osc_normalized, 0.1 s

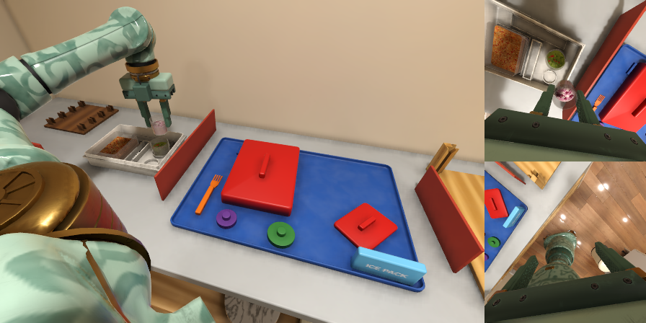R 383 -151 293, 0 0 -100, 0 -100 0, 110. L 308 627 143, 1 -1 -100, 74 -67 2, 41. Base. Head 52 40. Camera 145 67 460, 48 60 -65, 78 -62 0

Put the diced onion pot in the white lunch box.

[0.000, 0.000, 0.000, 0.000, 0.000, 0.000, -1.00, -0.047, 0.009, -0.004, 0.003, 0.000, -0.100, 0.99, 0.000, 0.000, 0.000, 0.000, 0.000]
